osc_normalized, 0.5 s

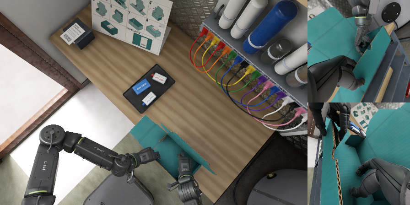R 537 -25 16, 6 0 -100, 72 69 4, 38, tips 12 14 105, 20 64 105, 6 64 105, -8 34 55, -18 33 50. L 461 94 39, 20 -10 -97, -87 45 -23, 13, tips 14 -31 104, 19 -65 105, 5 -47 103, -9 -34 48, -18 -34 43. Base. Camera 492 118 1059, 16 15 -98, 70 -72 0

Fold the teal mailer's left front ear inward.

[-0.002, 0.000, 0.001, 0.000, 0.000, 0.000, 0.11, -0.001, 0.006, -0.004, 0.000, 0.000, 0.000, 0.000, 0.000, 0.000, 0.000, 0.000, 0.000, 0.000, 0.000, 0.000, 0.001, 0.001, 0.009, 0.000, 0.000, 0.000, 0.99, 0.002, -0.002, 0.003, 0.000, 0.009, -0.002, 0.002, 0.006, 0.003, -0.001, -0.006, -0.006, 0.000, 0.000, 0.000, 0.000, 0.000, 0.000]
